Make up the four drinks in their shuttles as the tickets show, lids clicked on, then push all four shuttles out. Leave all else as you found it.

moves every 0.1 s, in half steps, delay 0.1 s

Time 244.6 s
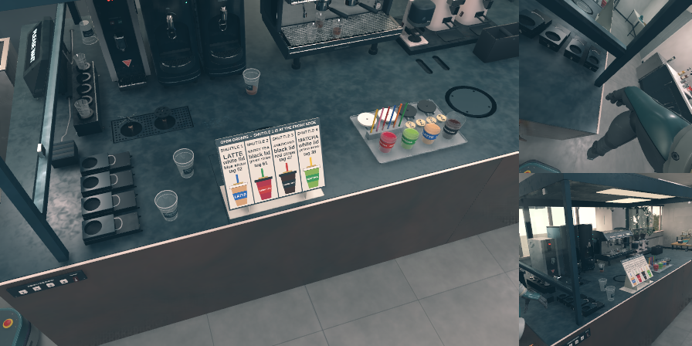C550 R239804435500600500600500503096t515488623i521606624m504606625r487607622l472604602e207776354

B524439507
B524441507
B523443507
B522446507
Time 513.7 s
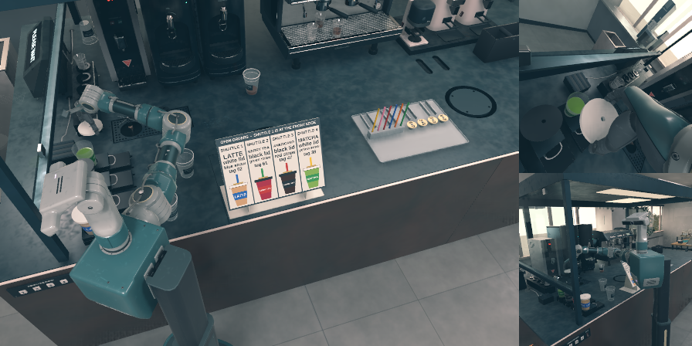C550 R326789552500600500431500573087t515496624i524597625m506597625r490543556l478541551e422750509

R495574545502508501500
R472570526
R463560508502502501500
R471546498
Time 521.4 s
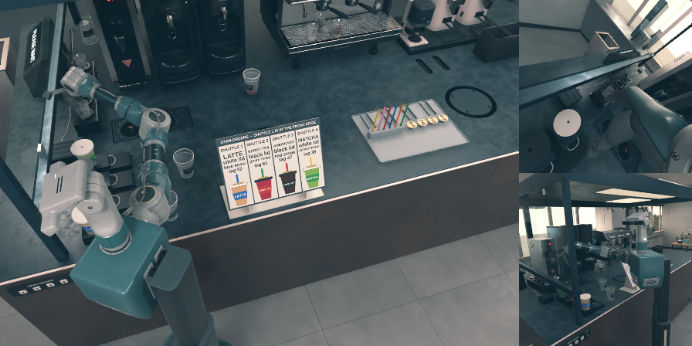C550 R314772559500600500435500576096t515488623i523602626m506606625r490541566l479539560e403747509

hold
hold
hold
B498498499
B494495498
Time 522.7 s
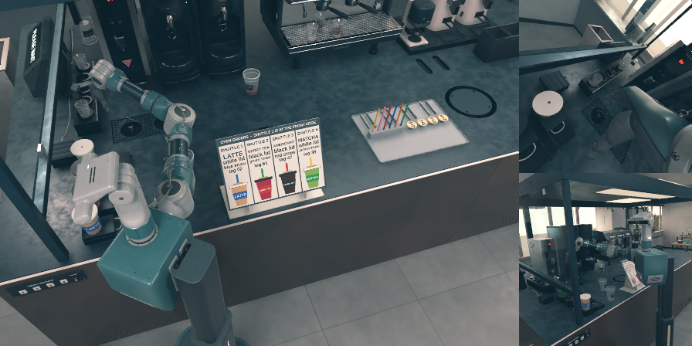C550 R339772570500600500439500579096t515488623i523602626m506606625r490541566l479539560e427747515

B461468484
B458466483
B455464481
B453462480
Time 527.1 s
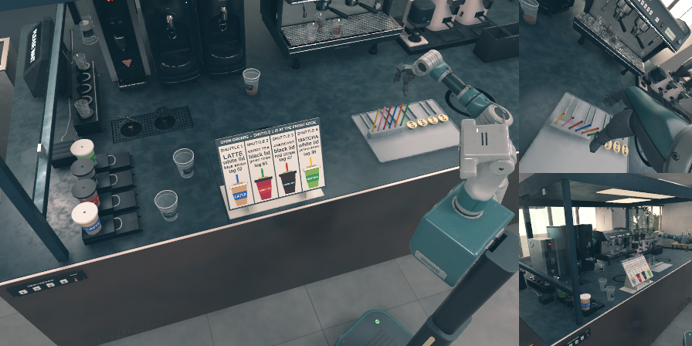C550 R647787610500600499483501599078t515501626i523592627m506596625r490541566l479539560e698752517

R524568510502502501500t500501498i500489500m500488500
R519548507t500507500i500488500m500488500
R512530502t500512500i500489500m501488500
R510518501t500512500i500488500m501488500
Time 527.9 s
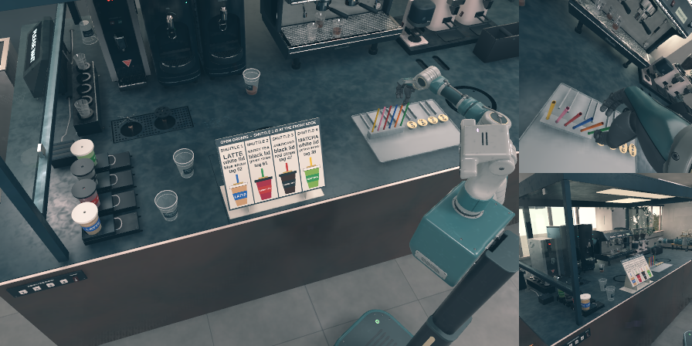C550 R653806614500600500485500599033t515520625i523568626m506567625r490541566l479539560e699757516

Rt500510498i499493498m500493498r500500499l500500499
Rt500501500i500498500m500499500r500500501l501500500
Rt500502500i500499500m500499500r500500501
Rt501515496i500494498m499495498r500500499l500500499
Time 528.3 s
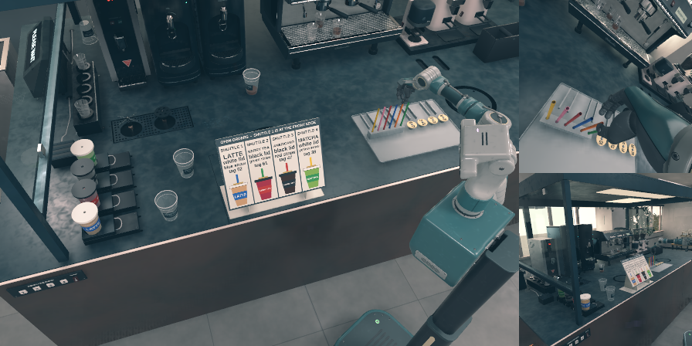C550 R653806614500600500485500599016t515530624i523561625m506561625r490540566l479539559e699757516

R498500495t500501500i501502500m500501500r499500500l499500500
R487514495l499500500
R479532495501502498500t499492502r500500501l500500501
R482544496m500502501e483510505
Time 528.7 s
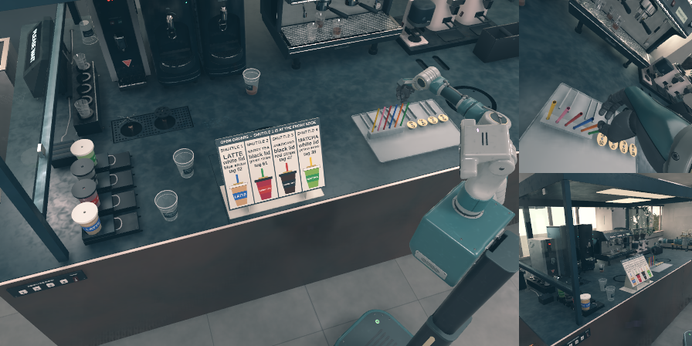C550 R652807613500600500485500599012t516534623i524561625m506561624r490540566l478539559e698757517

R493546495l501500500
R499536496
R502524494
R501510496
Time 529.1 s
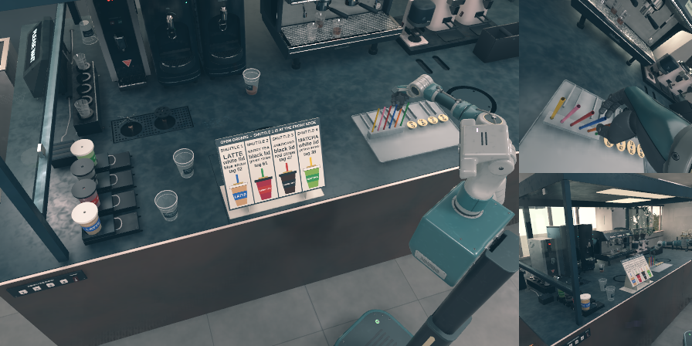C550 R650817613501600500485500599018t515531624i524563625m506563625r490540566l479539560e696760517

R499502496
hold
hold
hold
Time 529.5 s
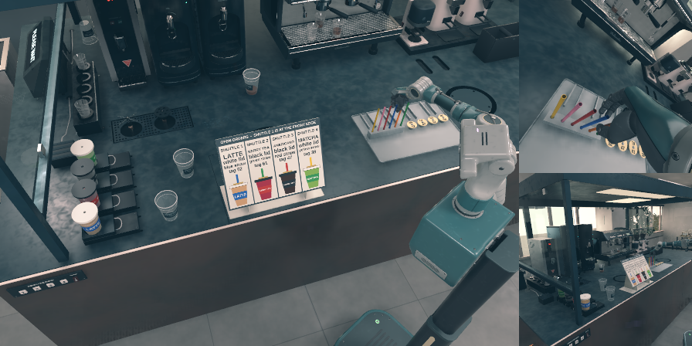C550 R650818613500600500485500599018t515530624i524563625m506563625r490540566l479539560e696760517

Rt500505500i500495500m500495500
hold
Rm500495500
Rt500504500i499495500m500495500
Rt500504500i499495500m500495500
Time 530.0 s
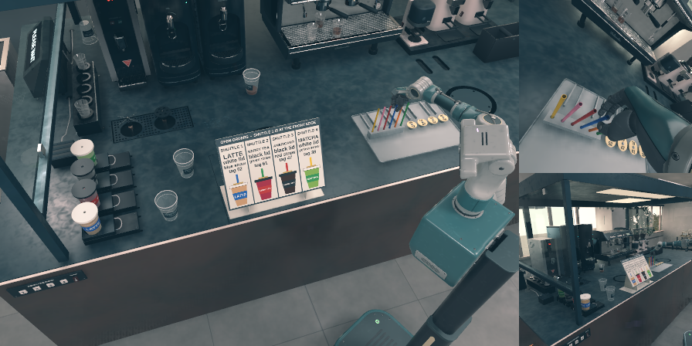C550 R650818613500600500485500599008t515535624i524559625m506558625r490540566l479539560e696760517

Rt500504500i500495500m500495500
Rt500504500i500495500m500495500
Rt500501499i500499499m500499499
Rt500502499i499499499r500500498l500500499
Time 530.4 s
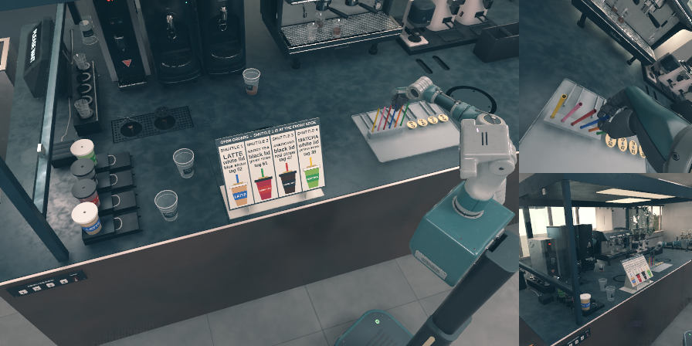C550 R650818613500600500485500599000t515538625i524554626m506553626r490540566l479539560e696760517

Rm500500499r500500497l500500498
R499486496t500504500i500498500m500498500
R499466496r500500498l500500498
R499448496
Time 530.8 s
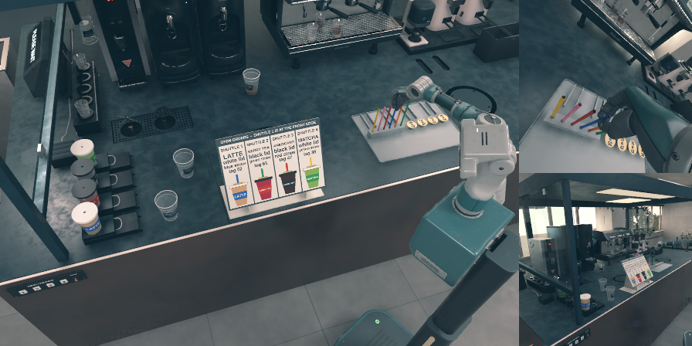C550 R650817613501600500486500599000t515539624i524554626m506553626r490540564l479539558e696760517

R499440496t500503499i499497499
R499430496m500498499
R499412496
R500398494
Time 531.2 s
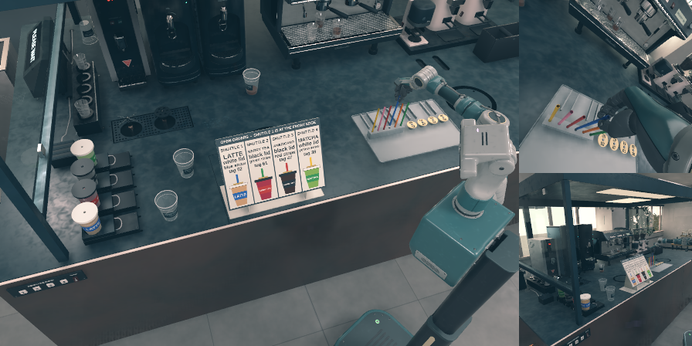C550 R650800613500600500486500599000t515539625i524553626m506553626r490540563l478539557e697755517

R500390494499498502500
R499388496e484462509
R499388496
R485402482500498500500
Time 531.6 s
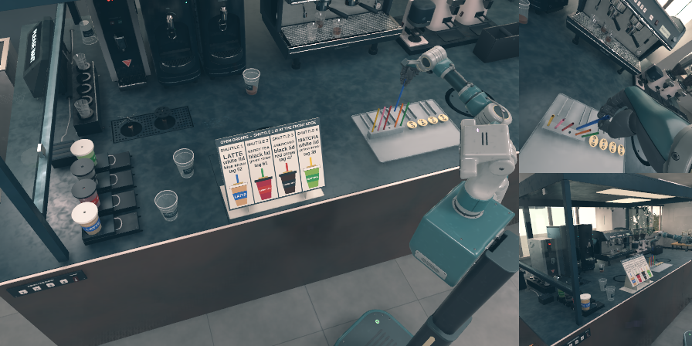C550 R650776613499600500485500599000t515539625i524553626m506553626r490540563l478539557e695747519

R461428459500496500500
R439456438501494498500
R426480428501492498500
R421496422500492500500
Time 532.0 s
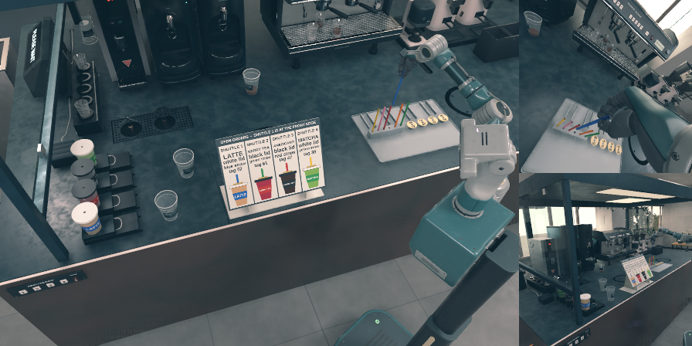C550 R641766604500600501482499598000t515539625i524553626m506553626r490540563l478539557e695745519

R419500421497492501500
R429500431497492501500e492502506
R441500444500492500500e492500504
R463498462e493500502
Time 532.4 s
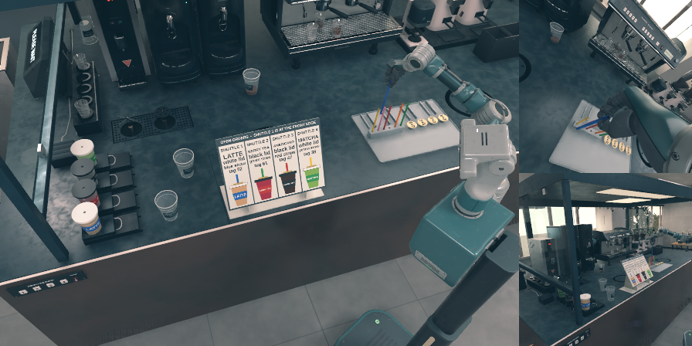C550 R625766589500600500476500597000t515539625i524553626m506553626r490540563l478539557e695746519

R485498482e494500504
Rt501504499e496500501
hold
R499498496
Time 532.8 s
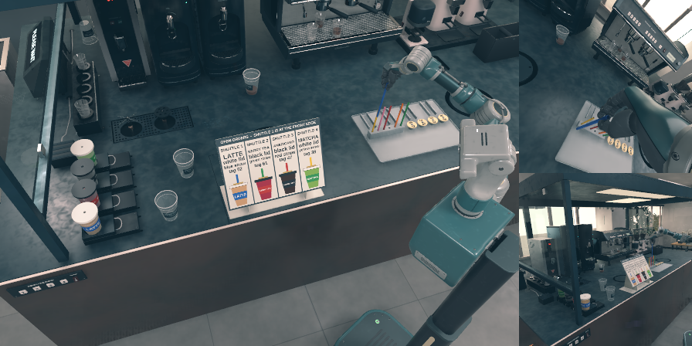C550 R622766586500600500475500597000t515539625i524553626m506553626r490540563l478539557e694746519

B501501501
B505503504
B510507509
R494500498 B515511514
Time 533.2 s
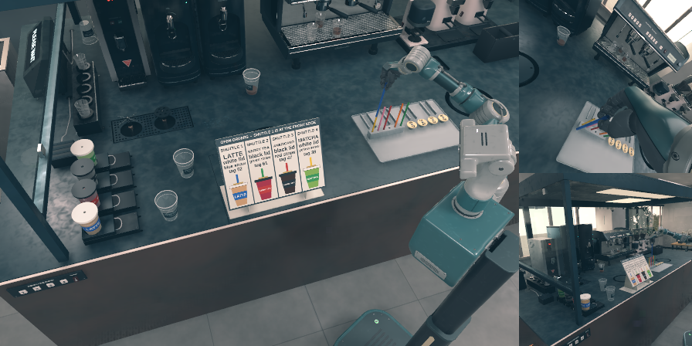C550 R618766586499600500474499596000t515539625i524553626m506553626r490540563l478539557e690746521

B519515519
B524518523
B528522527
B532525531
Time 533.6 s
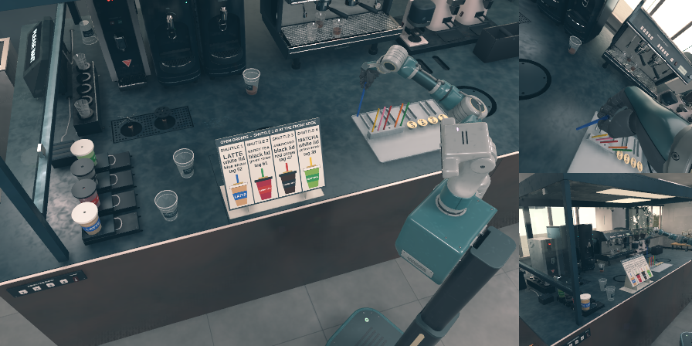C550 R592766587500600500467500594000t515539625i524553626m506553626r490540563l478539557e669746526

B535528535
B539530538
B542533541
B545536544
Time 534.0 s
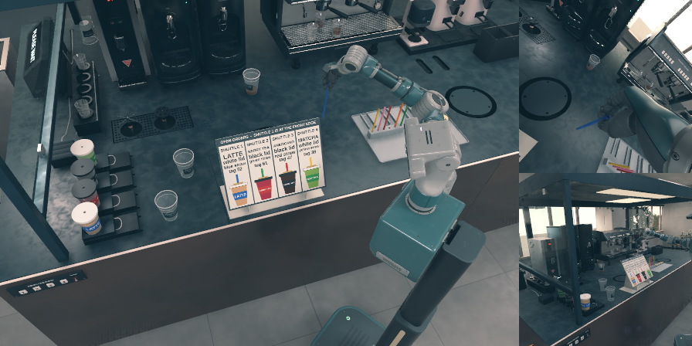C550 R557766585500600500458500591000t515539625i524553626m506553626r490540563l478539557e644746531

B547538546
B549539548
B550540550
B551541551
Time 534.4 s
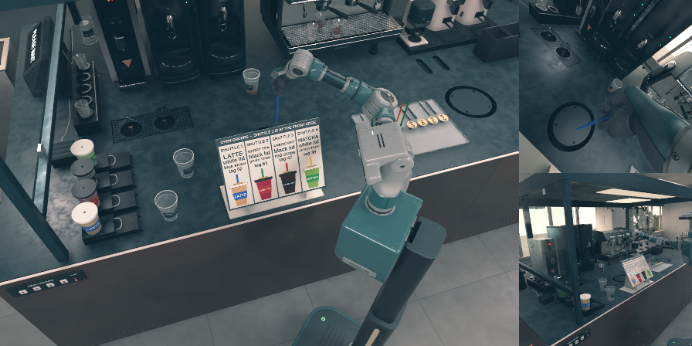C550 R505766575500600500446500584000t515539625i524553626m506553626r490540563l478539557e601746534

B552542551
B552542551
B552542551
B551541551
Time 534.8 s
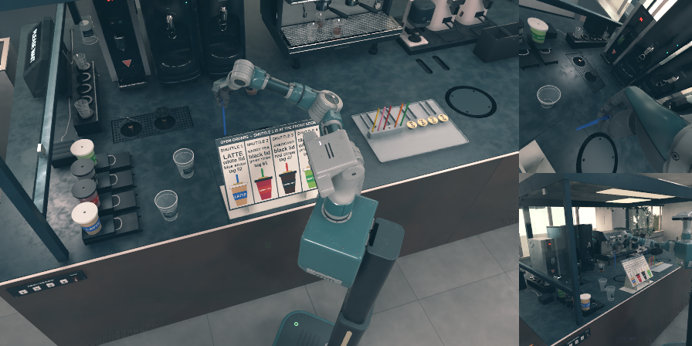C550 R451766557500600500433500574000t515539625i524553626m506553626r490540563l478539557e552746531

B550540549
B548539548
B546537545
B544535543
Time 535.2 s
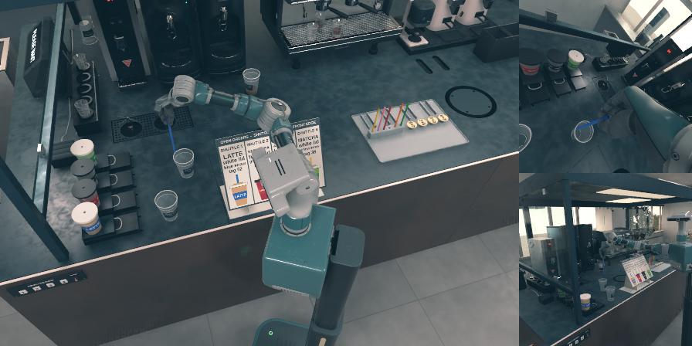C550 R403766531500600500423500564000t515539625i524553626m507553626r490540563l478539557e507746521

B541532540
B538530538
B535527534
B531524530
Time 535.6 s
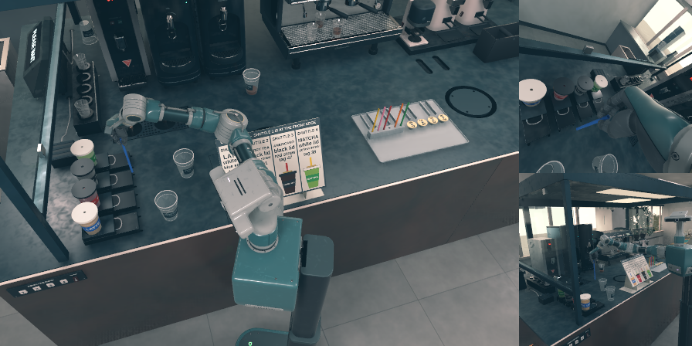C550 R367766506500600500416500554000t515539625i524553626m507553626r490540563l478539557e470746507

B527521526
B523517522
B518513517
B513510512
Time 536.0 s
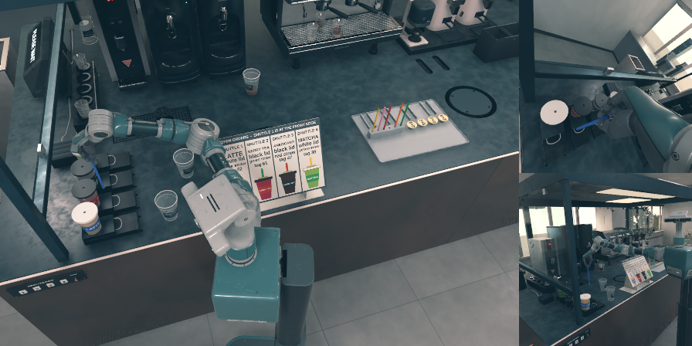C550 R346766487500600500412500548000t515539625i524553626m507553626r490540563l478539557e447746496

B508506508
B504502504
hold
hold
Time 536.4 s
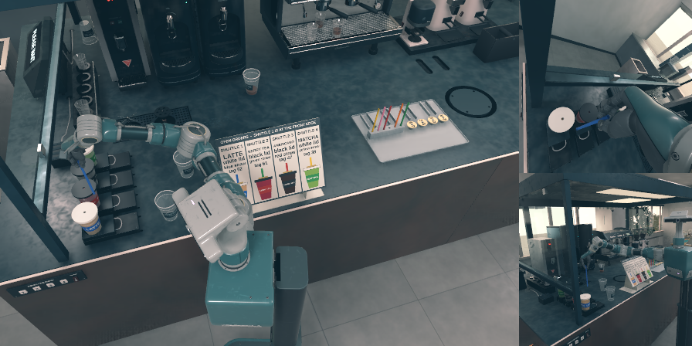C550 R341766482500600500411500546000t515539625i524553626m507553626r490540563l478539557e440746492

hold
hold
R489508483
R479520474502500501500
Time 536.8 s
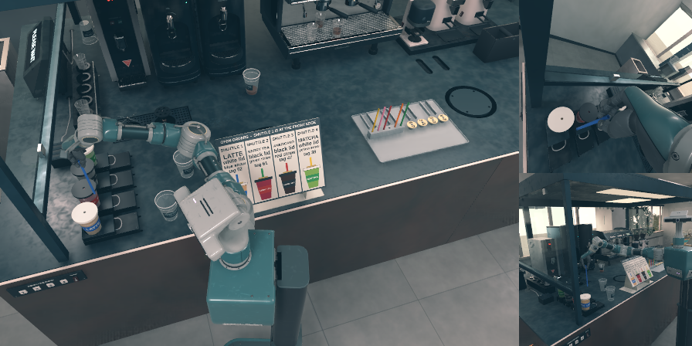C550 R341766483499600500411500546000t515539625i524553626m506553626r490540563l478539557e439746492

R473526467
R471528467504500501500
R469528466
R471528467
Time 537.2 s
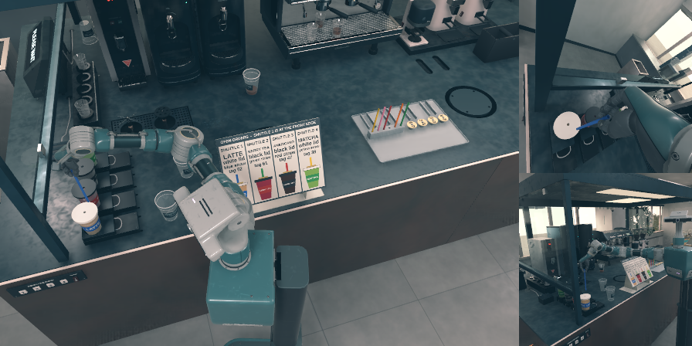C550 R334772476499600502411498546000t515539625i524553626m507553626r490540563l478539557e434748489

R481528476502500501500
R492526487
R498520493
R502516494
